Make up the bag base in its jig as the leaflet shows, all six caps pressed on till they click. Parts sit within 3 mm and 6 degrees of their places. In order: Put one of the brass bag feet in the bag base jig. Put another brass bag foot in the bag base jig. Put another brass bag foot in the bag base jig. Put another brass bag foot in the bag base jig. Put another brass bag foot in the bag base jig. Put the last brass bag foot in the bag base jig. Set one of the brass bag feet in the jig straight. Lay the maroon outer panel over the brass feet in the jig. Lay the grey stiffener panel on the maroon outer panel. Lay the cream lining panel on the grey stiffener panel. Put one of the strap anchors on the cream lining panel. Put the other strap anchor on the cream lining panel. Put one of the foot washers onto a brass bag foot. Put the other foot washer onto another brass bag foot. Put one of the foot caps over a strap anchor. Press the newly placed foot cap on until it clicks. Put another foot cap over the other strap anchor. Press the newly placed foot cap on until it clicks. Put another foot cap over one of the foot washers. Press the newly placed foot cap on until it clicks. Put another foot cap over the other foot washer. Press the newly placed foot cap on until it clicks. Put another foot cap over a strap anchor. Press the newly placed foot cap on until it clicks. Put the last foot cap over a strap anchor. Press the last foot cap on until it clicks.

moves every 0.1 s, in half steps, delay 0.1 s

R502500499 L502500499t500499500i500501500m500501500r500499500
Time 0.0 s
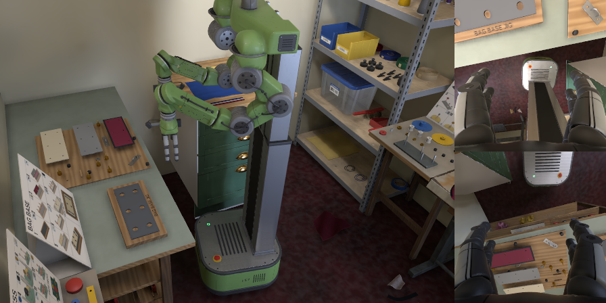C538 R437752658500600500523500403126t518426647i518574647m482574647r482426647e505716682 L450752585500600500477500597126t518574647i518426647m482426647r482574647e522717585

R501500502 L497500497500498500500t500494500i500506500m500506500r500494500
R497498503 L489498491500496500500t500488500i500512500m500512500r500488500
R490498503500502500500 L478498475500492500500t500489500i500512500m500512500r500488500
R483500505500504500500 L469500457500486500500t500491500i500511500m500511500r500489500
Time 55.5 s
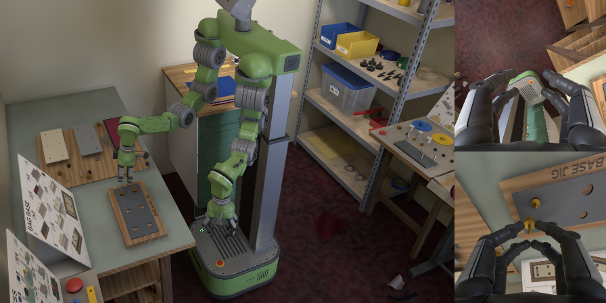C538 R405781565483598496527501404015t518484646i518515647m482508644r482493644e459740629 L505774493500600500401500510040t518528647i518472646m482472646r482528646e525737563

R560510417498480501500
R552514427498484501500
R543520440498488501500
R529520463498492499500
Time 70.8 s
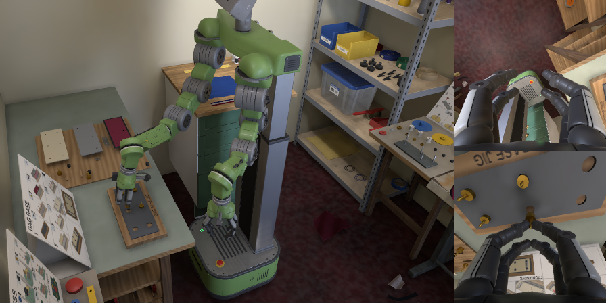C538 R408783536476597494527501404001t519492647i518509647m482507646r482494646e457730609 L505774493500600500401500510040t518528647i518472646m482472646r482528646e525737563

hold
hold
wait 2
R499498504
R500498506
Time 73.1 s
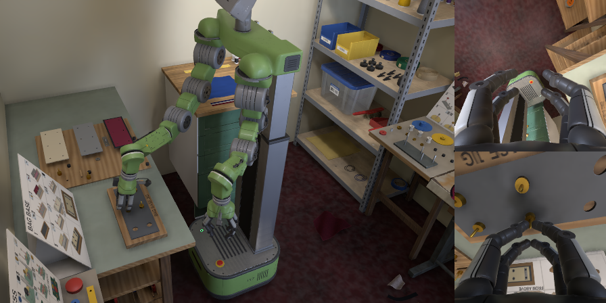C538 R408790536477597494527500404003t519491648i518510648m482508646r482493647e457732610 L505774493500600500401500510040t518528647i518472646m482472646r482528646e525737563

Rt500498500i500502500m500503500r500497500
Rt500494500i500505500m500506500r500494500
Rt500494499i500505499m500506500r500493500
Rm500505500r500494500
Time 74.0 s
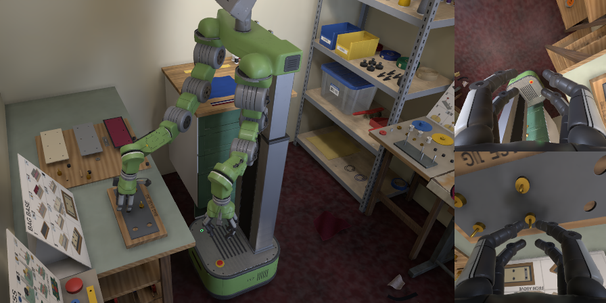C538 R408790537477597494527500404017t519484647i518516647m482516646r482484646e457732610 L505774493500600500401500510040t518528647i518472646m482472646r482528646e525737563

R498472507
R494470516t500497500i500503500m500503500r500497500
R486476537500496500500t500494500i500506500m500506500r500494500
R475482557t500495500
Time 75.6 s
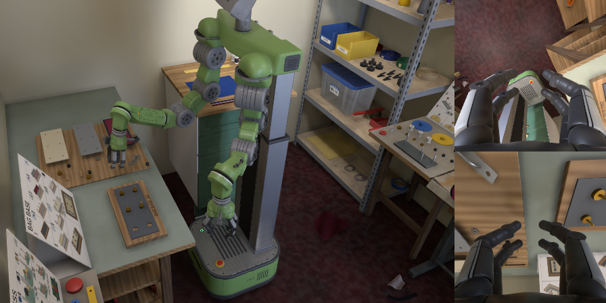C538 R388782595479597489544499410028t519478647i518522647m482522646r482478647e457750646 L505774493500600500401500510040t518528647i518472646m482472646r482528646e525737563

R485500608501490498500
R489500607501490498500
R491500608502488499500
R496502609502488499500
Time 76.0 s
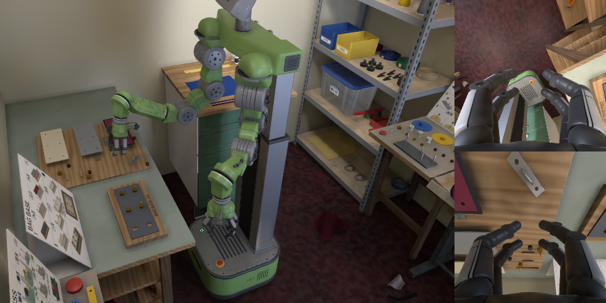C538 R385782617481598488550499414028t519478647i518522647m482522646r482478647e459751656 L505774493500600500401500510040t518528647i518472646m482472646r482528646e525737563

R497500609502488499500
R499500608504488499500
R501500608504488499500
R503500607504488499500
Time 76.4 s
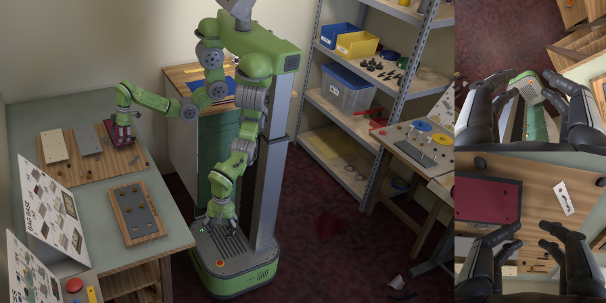C538 R384782640483598487558500419028t519478647i518522647m482522646r482478647e463752665 L505774493500600500401500510040t518528647i518472646m482472646r482528646e525737563

R505500607501488498500
R507500606501488498500
R510500607502488499500
R511500607504488499500
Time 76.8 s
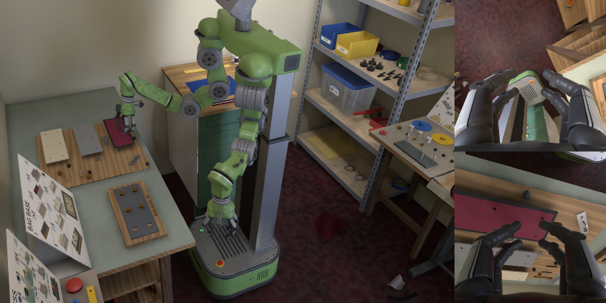C538 R385782662485598486565499424028t519478647i518522647m482522646r482478647e465751670 L505774493500600500401500510040t518528647i518472646m482472646r482528646e525737563

R513500606504488499500
R515500606504488499500
R515500606502488499500
R515502606502488499500
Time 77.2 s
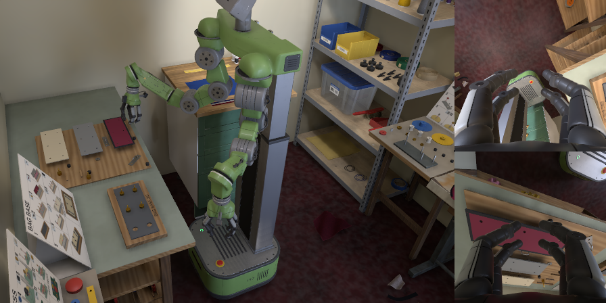C538 R388782684487598486572500431028t519478647i518522647m482522646r482478647e466748676 L505774493500600500401500510040t518528647i518472646m482472646r482528646e525737563

R517502603502488499500
R520504600504488499500
R517504589504490499500
R516508572502494499500
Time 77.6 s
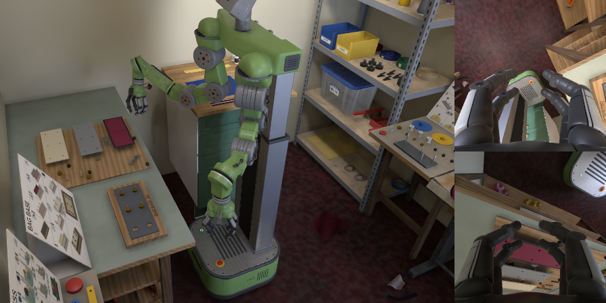C538 R391783706488598485578500437028t519478647i518522647m482522646r482478647e464745682 L505773493500600500401500510040t518528647i518472646m482472646r482528646e525737563

R512508549502496499500
R508508529
R504504513502498499500
hold
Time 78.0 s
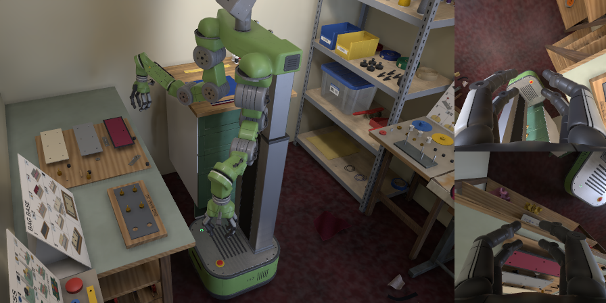C538 R394784718490598486580500440028t519478647i518522647m482522646r482478647e462744686 L505773493500600500401500510040t518528647i518472646m482472646r482528646e525737563

hold
hold
hold
hold
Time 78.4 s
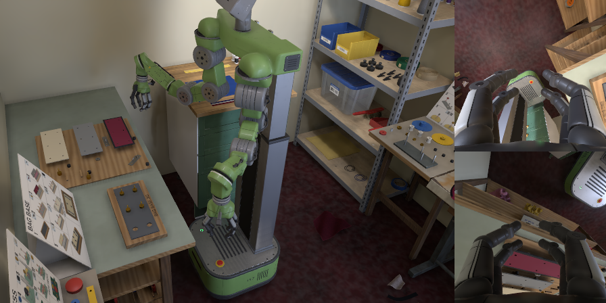C538 R394785718490598486581500441028t519478647i518522647m482522646r482478647e462744687 L505773493500600500401500510040t518528647i518472646m482472646r482528646e525737563

R504498499
hold
Re507484494
R502500499e505486496
Re503490497
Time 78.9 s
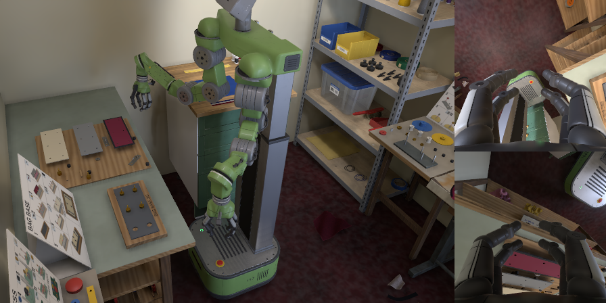C538 R394785718490598486581500441028t519478647i518522647m482522646r482478647e463743686 L505773493500600500401500510040t518528647i518472646m482472646r482528646e525737563

hold
hold
hold
B501499505
B502498515
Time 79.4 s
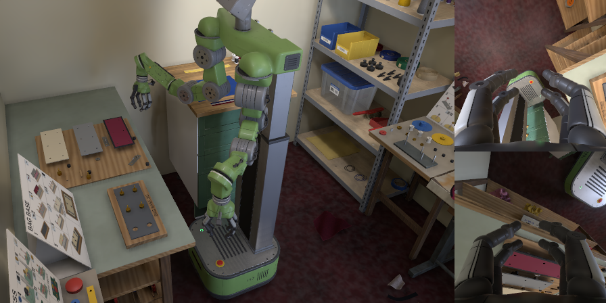C538 R394785718490598486581500441028t519478647i518522647m482522646r482478647e463742686 L505773493500600500401500510040t518528647i518472646m482472646r482528646e525737563

B503497527
B504496537
B505495547
B506495556
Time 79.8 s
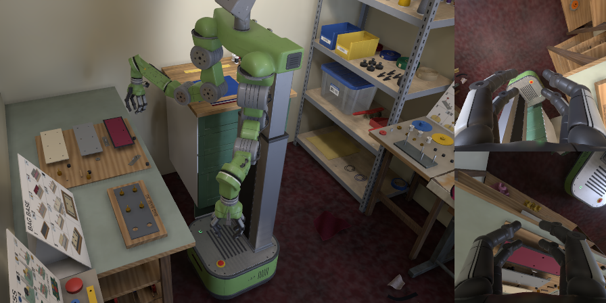C538 R387785709491598485585500447028t519478647i518522647m482522646r482478647e458742682 L513773492500600500400500503040t518528647i518472646m482472646r482528646e528737563

B508494564
B509493570
B509492575
B509492579
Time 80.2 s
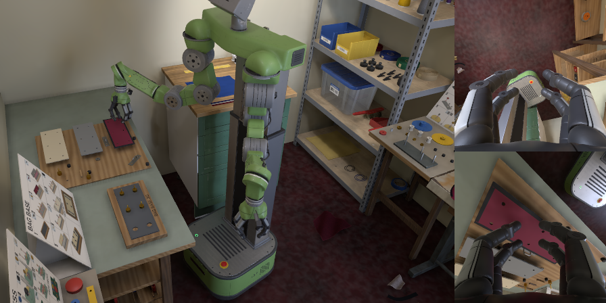C538 R372785683494598484593500463028t519478647i518522647m482522646r482478647e447742670 L535773493500600500401500485040t518528647i518472646m482472646r482528646e537737566

B509492581
B510492581
B510492580
B509492578
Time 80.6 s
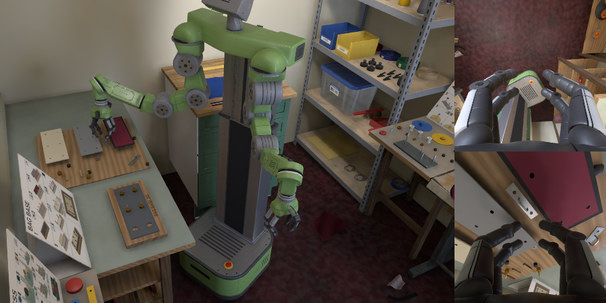C538 R360785646498598483599500486028t519478647i518522647m482522646r482478647e436742651 L563773500500600500407500462040t518528647i518472646m482472646r482528646e548737571

B508492574
B508493568
B508494561
B506495553
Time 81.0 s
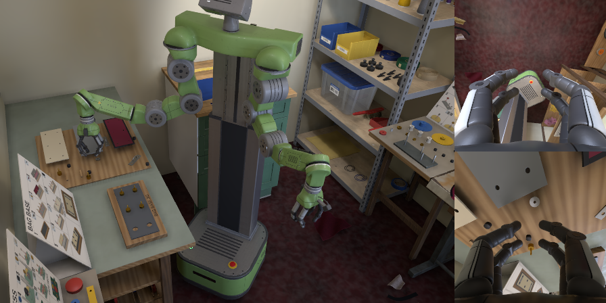C538 R356785611501599483600500508028t519478647i518522647m482522646r482478647e429742632 L587773512500600500418500443040t518528647i518472646m482472646r482528646e557737578

B505495544
B504496534
B503497523
B501499512
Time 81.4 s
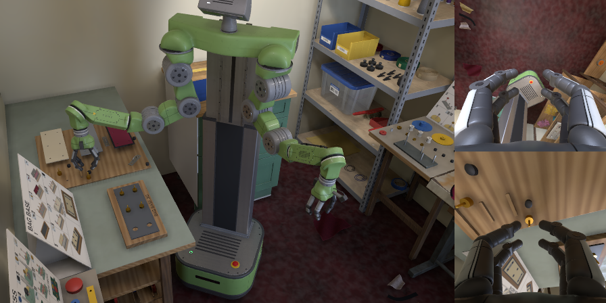C538 R358785589504599483598500521028t519478647i518522647m482522646r482478647e428742619 L600774522500600500426500432040t518528647i518472646m482472646r482528646e561737584

hold
hold
hold
hold
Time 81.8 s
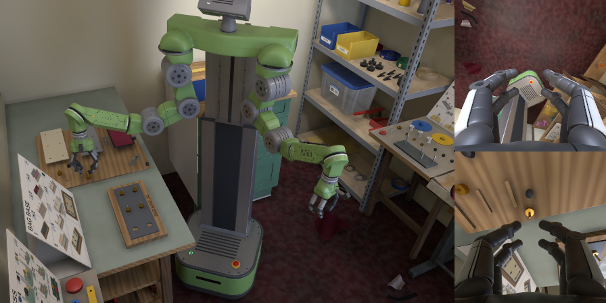C538 R359785585504598483597500523028t519478647i518522647m482522646r482478647e428742617 L602773524500600500428500431040t518528647i518472646m482472646r482528646e562737585

hold
R501502496
R504506491500498500500
R507510481500494500500
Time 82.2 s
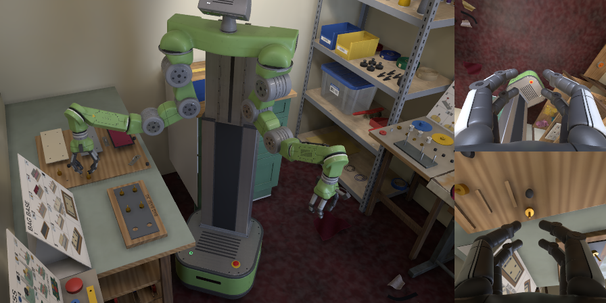C538 R359785585504598483597500523028t519478647i518522647m482522646r482478647e428742617 L602773524500600500428500431040t518528647i518472646m482472646r482528646e562737585

R507512473500494500500
R506512477500496500500
R504508486500496500500
R503504495
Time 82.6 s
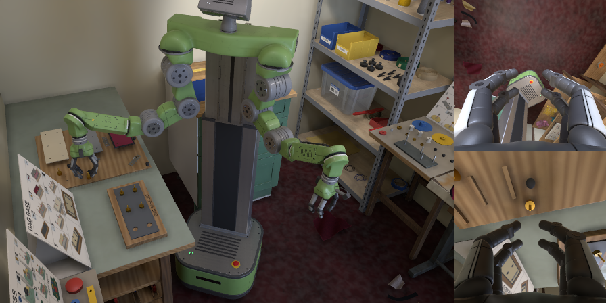C538 R360788580505599484596499526028t519478647i518522647m482522646r482478647e427743616 L602773524500600500428500431040t518528647i518472646m482472646r482528646e562737585

R502500499
hold
hold
R498496501498504501500
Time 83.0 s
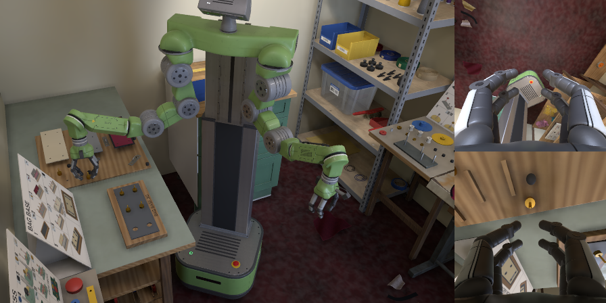C538 R360788579505599484596500528028t519478647i518522647m482522646r482478647e427743615 L602773524500600500428500431040t518528647i518472646m482472646r482528646e562737585

R494492500498508501500
R485488500498516501500
R478488502496522499500
R471488500494528500500
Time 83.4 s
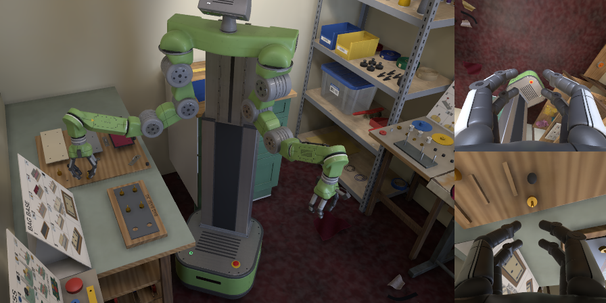C538 R358787579504598482598500519028t519478647i518522647m482522646r482478647e426743615 L602774524500600500428500431040t518528647i518472646m482472646r482528646e562737585

R465490500494534500500
R461492501494536500500
R461494501494536500500
R459496501494536502500
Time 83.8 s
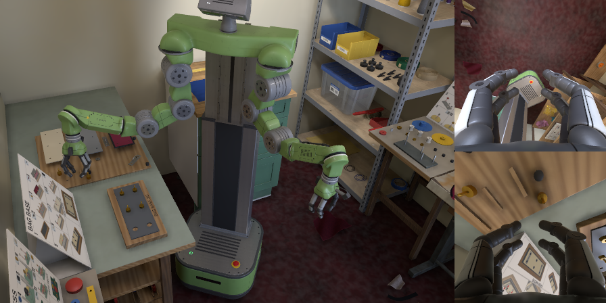C538 R350785578499597477600499495028t519478647i518522647m482522646r482478647e422744615 L602773524500600500428500431040t518528647i518472646m482472646r482528646e562737585

R457496504492536502500
R456496506493538504500
R455496509495538504500
R455498509495536504500
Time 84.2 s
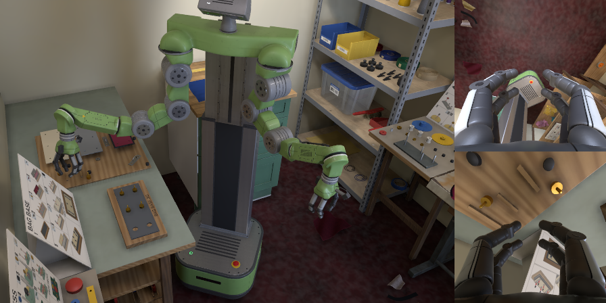C538 R340785579492596474595500468028t519478647i518522647m482522646r482478647e418745615 L602773524500600500428500431040t518528647i518472646m482472646r482528646e562737585

R453502511493536504500
R452504514493536504500
R452504516495534504500
R458504514495532505500
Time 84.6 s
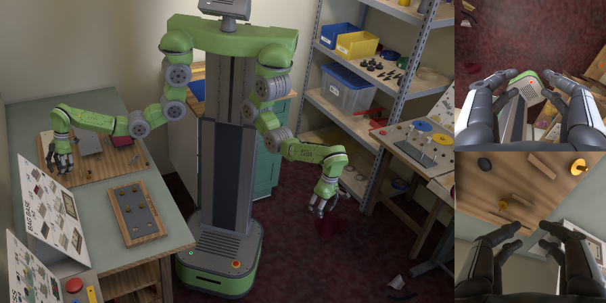C538 R330785581483595473583499445028t519478647i518522647m482522646r482478647e413745615 L602773524500600500428500431040t518528647i518472646m482472646r482528646e562737585

R465506514497528505500
R476506511499518502500
R486506508499510502500
R495504505499506502500
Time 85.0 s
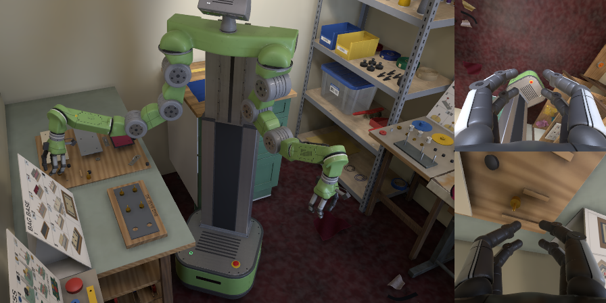C538 R322787583477594475573499431028t519478647i518522647m482522646r482478647e410745616 L601773524500600500428500431040t518528647i518472646m482472646r482528646e562737585

hold
hold
hold
hold
R501496502500502500500
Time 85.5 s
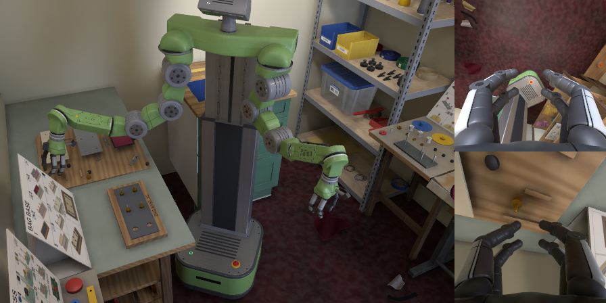C538 R322787584476594475571500430028t519478647i518522647m482522646r482478647e410745616 L602773524500600500428500431040t518528647i518472646m482472646r482528646e562737585

R499494504500508500500
R498494509500516500500
R497494513500522500500
R496494516500528500500
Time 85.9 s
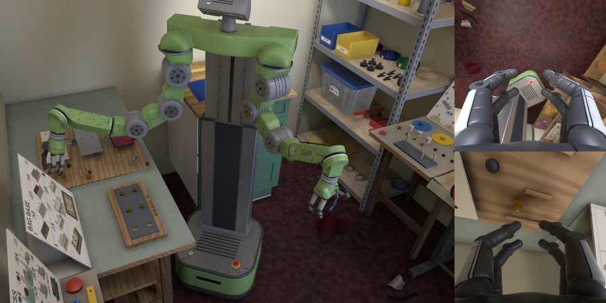C538 R321787585474594477566500424028t519478647i518522647m482522646r482478647e411745616 L601773524500600500428500431040t518528647i518472646m482472646r482528646e562737585

R495496520500534500500
R496498522500536500500
R498500523500536500500
R500500521500532500500
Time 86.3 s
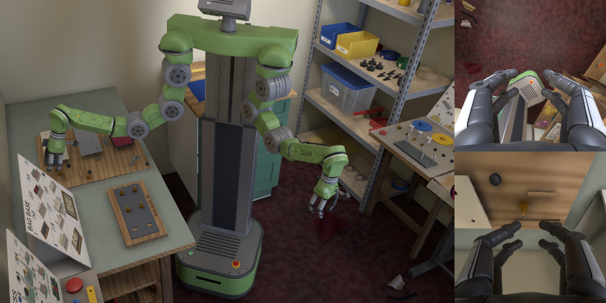C538 R320786589469594484545500411028t519478647i518522647m482522646r482478647e412746616 L601773524500600500428500431040t518528647i518472646m482472646r482528646e562737585

R501502518500528500500
R501504512500520500500
R502504508502512499500
R501502504
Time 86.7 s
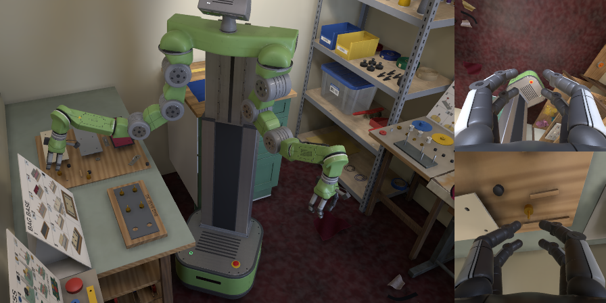C538 R320787592467594490528500404028t519478647i518522647m482522646r482478647e413747616 L602773524500600500428500431040t518528647i518472646m482472646r482528646e562737585

hold
hold
hold
R502508501
R501520504498500501500
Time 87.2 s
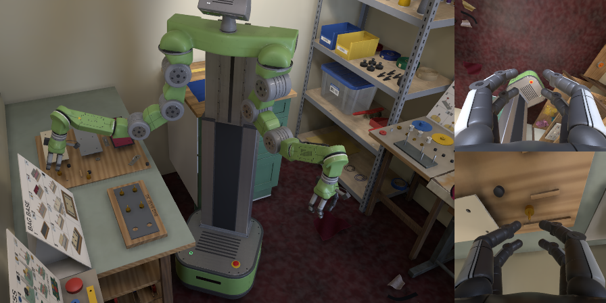C538 R320788592467594491527500404028t519478647i518522647m482522646r482478647e413747616 L601773524500600500428500431040t518528647i518472646m482472646r482528646e562737585

R501528504
R501528502
R502528501
R502524501
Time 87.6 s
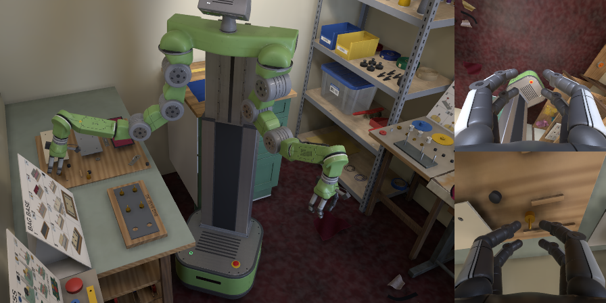C538 R320794593467594490527500404028t519478647i518522647m482522646r482478647e414749616 L601773524500600500428500431040t518528647i518472646m482472646r482528646e562737585

R502516501
R501508502
hold
hold
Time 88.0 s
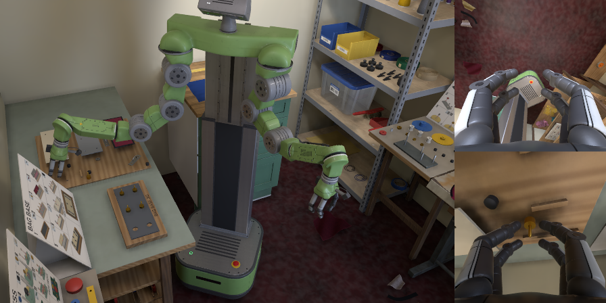C538 R320797593467594490527500404028t519478647i518522647m482522646r482478647e414750616 L601773524500600500428500431040t518528647i518472646m482472646r482528646e562737585

Rt500503500i500497500m500498500r500503500
Rt500505500i500494500m500492500r500508500
Rt500505500m500490500r500507500
Rt500505500i500494500m500495500
Rt500505500i500494500m500496500r500505500
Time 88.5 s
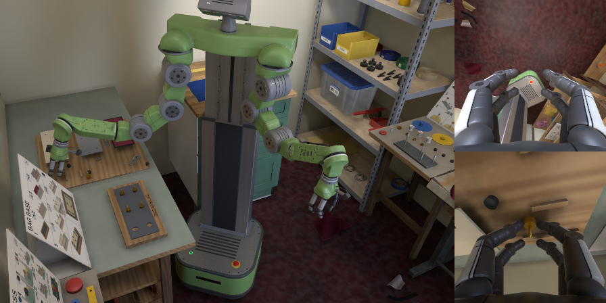C538 R320797593467594490527500404019t519482647i518518647m482516647r482483647e415750616 L601773524500600500428500431040t518528647i518472646m482472646r482528646e562737585

Rt500501499i500497499m500498499r500502499
Rt500504498i500492497m500493498r500506498
Rt500505497i500491496m500493497r500506497
Rt500507498m500493498r500506498
